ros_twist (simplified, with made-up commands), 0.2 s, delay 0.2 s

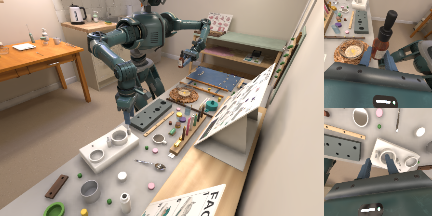R 427 -628 155, -2 1 -100, 43 -90 -2, 40. L 322 5 176, -22 -85 -48, -97 25 -2, 35. Base. Camera 832 -1008 605, -44 68 -59, 82 57 4

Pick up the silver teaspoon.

right_twist: {linear: {x: 0.004, y: -0.019, z: -0.003}, angular: {x: -0.01, y: 0.01, z: -0.14}}
right_gripper: {position: 0.040}
left_twist: {linear: {x: 0.000, y: 0.000, z: 0.000}, angular: {x: 0.00, y: 0.00, z: 0.00}}
left_gripper: {position: 0.000}
cmd_vel: {linear: {x: 0.000, y: 0.000}, angular: {z: 0.00}}
